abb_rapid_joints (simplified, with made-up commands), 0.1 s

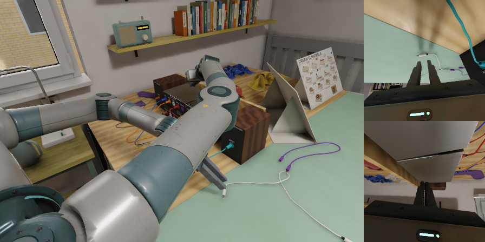R joints 90 4 -85 40 106 -41 -19, 927 100 214, 50 64 -58, -75 66 7, 4. L joints 76 6 -90 103 57 -53 29, 534 -250 55, 19 -64 -75, 96 28 0, 21. Torso joints 668. Base. Camera 98 -420 595, 69 50 -53, 56 -83 -7
T_ROB_R: MoveAbsJ [89.9,3.9,-85.5,40.0,106.0,-41.0,-19.4], v10, fine, tool0;
T_ROB_R: g_MoveTo 3.9;
T_ROB_L: MoveAbsJ [76.1,6.2,-90.2,102.8,57.1,-53.5,28.9], v10, fine, tool0;
T_ROB_L: g_MoveTo 20.7;
Set_torso [667.9];
Set_base [0.0,0.0,0.0];

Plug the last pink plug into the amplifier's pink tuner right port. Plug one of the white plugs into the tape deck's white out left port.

T_ROB_R: MoveAbsJ [90.2,3.8,-86.4,39.7,107.2,-40.9,-19.9], v40, fine, tool0;
T_ROB_R: g_MoveTo 6.9;
Set_base [-0.1,0.0,0.0];
